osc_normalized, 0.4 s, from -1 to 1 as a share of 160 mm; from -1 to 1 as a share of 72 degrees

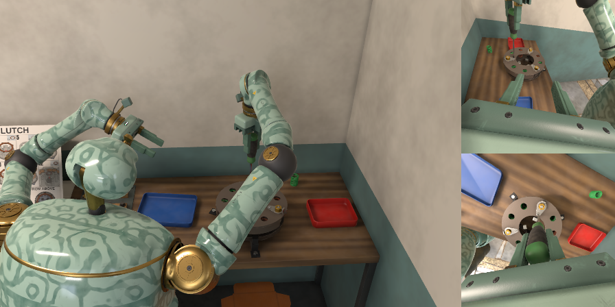R 607 -256 266, 1 1 -100, 83 -56 0, 29. L 488 12 286, 1 -91 -42, -100 0 -1, 52. Base. Camera -514 -491 991, 81 22 -55, 27 -96 2

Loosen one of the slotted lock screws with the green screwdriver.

[0.002, 0.001, 0.001, -0.006, 0.002, 0.656, 0.66, 0.000, 0.000, 0.000, 0.000, 0.000, 0.000, 0.05, 0.000, 0.000, 0.000]
